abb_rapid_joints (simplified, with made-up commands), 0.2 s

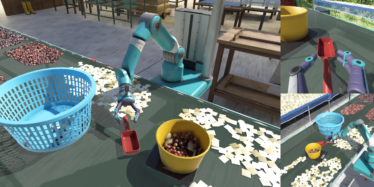R joints 5 39 108 97 57 -79, 595 108 67, 67 63 -39, 72 -68 12, 47, tips 0 -32 122, 10 30 123, -10 30 124. Torso joints 507. Camera 1053 545 608, -65 -52 -55, -62 79 -2
MoveAbsJ [5.3,38.5,107.6,97.4,56.5,-78.5], v10, fine, tool0;
g_MoveTo 47.4;
Set_thumb [0.0,-31.6,122.3];
Set_index [9.7,30.3,123.3];
Set_middle [-9.7,30.2,123.5];
Set_torso [506.5];

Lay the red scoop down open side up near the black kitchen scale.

MoveAbsJ [6.1,29.0,106.3,82.0,47.4,-57.1], v400, fine, tool0;
g_MoveTo 47.5;
Set_thumb [0.0,-31.7,122.3];
Set_index [9.7,30.0,123.3];
Set_middle [-9.7,30.8,123.4];
